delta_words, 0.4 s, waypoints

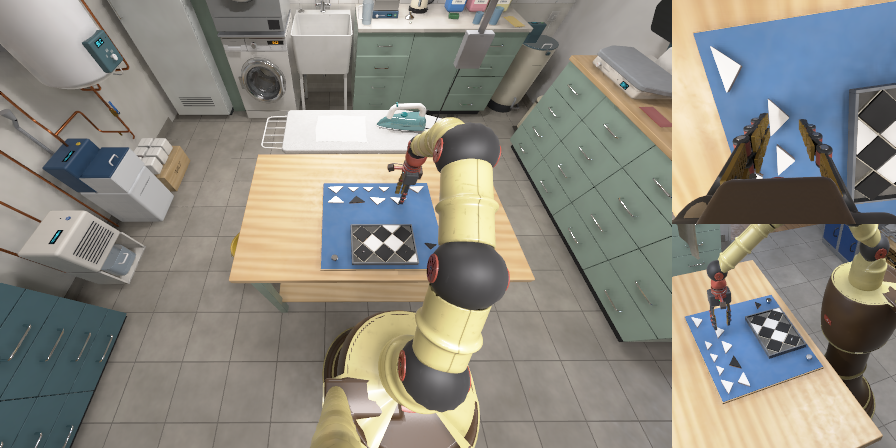R 297 856 660, -1 100 -1, -9 -1 -100, 48. Base. Camera 1809, 0 86 51, 100 0 0

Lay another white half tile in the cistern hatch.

R right 2 down 8 away 7 tipaway 1 B500500500
